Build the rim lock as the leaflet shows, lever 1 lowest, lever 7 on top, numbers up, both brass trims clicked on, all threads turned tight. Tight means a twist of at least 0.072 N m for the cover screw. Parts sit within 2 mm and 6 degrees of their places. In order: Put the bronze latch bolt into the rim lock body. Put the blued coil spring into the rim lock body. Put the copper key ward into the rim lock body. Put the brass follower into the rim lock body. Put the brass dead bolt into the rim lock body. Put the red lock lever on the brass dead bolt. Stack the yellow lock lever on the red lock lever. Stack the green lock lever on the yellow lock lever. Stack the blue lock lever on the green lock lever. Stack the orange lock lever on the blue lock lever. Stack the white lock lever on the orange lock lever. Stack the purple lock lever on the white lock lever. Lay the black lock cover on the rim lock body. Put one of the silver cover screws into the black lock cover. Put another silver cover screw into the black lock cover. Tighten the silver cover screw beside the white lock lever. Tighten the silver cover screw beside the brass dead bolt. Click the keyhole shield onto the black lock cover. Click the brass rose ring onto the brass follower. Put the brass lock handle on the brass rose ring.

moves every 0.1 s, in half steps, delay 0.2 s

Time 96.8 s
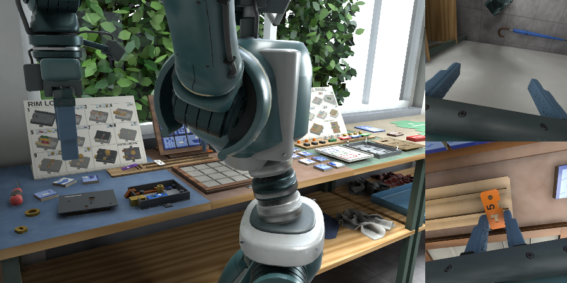C514 R496603607500600500576500565025e552517566 L448537376500600500544500410110e495472320

R484500455500444500500
R485500453500444500500e509504500
R485500453498444499500
R482500454498444499500
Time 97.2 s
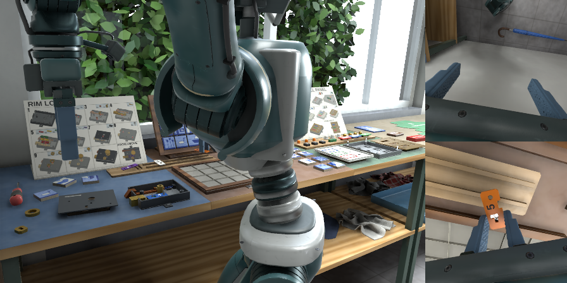C514 R493603597500600500543500590025e554517565 L447537376500600500544500410110e495472320

R484502455500444500500
R485500453499444502500
R485500453500444500500
R485500453500444500500
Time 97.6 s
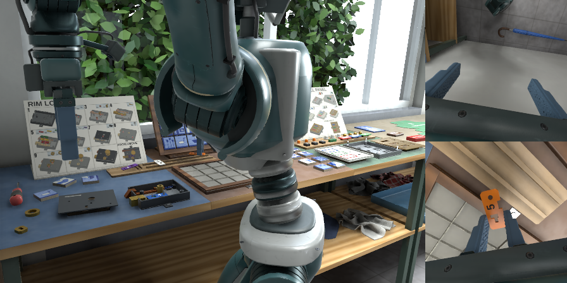C514 R489603587500600500502500600025e554517565 L447537376500600500544500410110e495472320

R483500452498444499500
R482500454498444499500
R484500455500444500500
R485500453500444500500
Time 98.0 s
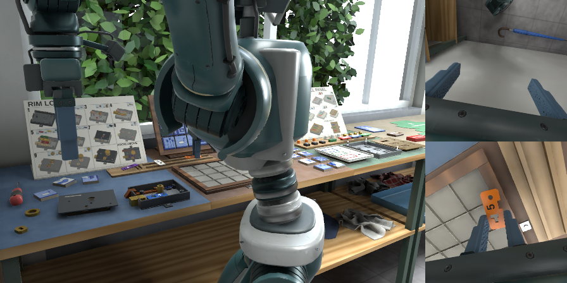C514 R485603577500600499460501592025e553517566 L447537376500600500544500410110e495472320

R485500453500446500500
R485500453500444500500
R484500455500444500500
R484500455500446500500
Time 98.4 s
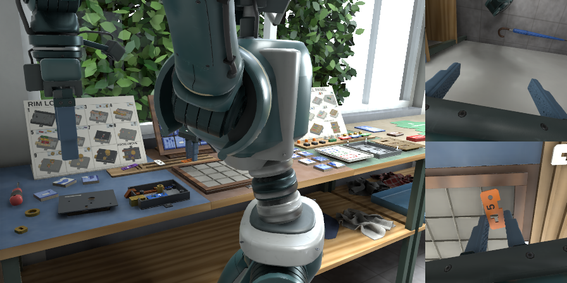C514 R482603567500600500425500567025e551518567 L447537376500600500544500410110e495472320

R484500455500444500500
R484500455498444499500
R483500452500444500500
R483500452500444500500
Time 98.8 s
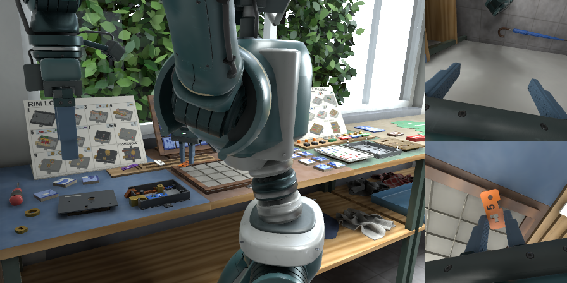C514 R478603557500600500404500529025e546520568 L447537376500600500544500410110e495472320

R485500453500444500500
R484500455500444500500
R484500455500444500500
R485500453500444500500
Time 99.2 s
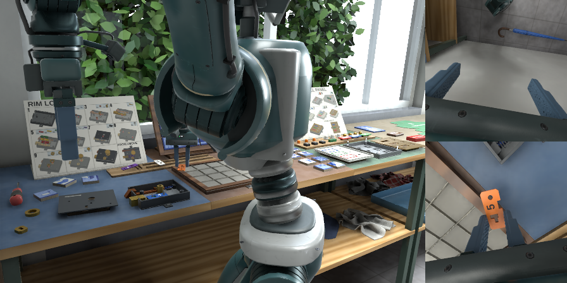C514 R474603546500600500401500487025e541523569 L447537376500600500544500410110e495472320

R485500453500446500500e463512503
R484500455500444500500e460510501
R484498455500444500500e458508500
R485500453498446499500e457514497
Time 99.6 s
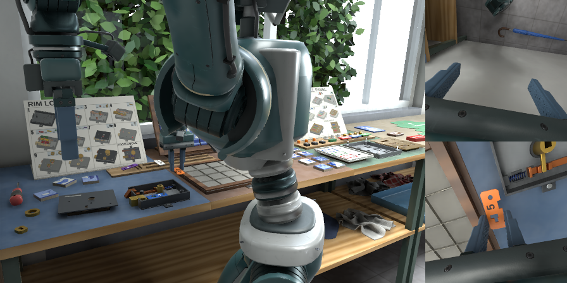C514 R471603536500600500415500447025e533525569 L447537376500600500544500410110e495472320

R482500454500444500500
R484500455500444500500
R483500452500444500500
R485500453500444500500
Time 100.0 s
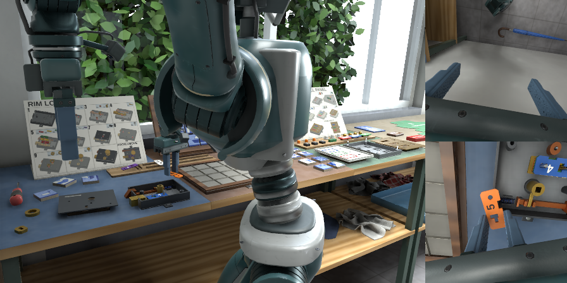C514 R466603525500600500450500413025e524529569 L447537376500600500544500410110e495472320

R485500453500444500500
R484500455500446500500
R484500455500446500500
R482500454500444500500
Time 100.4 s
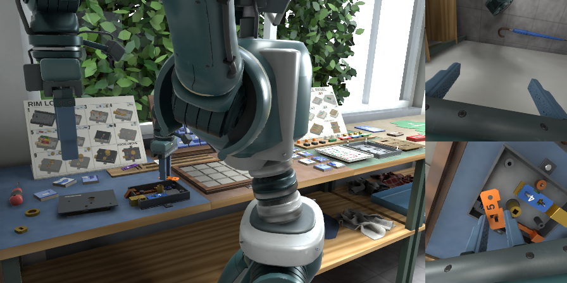C514 R463603516500600500485500401025e514532567 L447537376500600500544500410110e495472320

R484500455500444500500
R485500457500448500500
R486500460500452500500e455500483
R489506466500462500500
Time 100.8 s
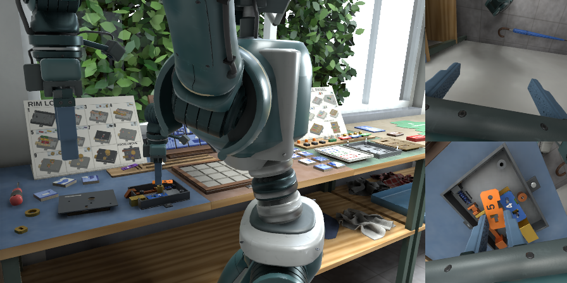C514 R460603506500600500528500404025e504535564 L447537376500600500544500410110e495472320

R493510477500474500500
R496508489500486500500
hold
hold
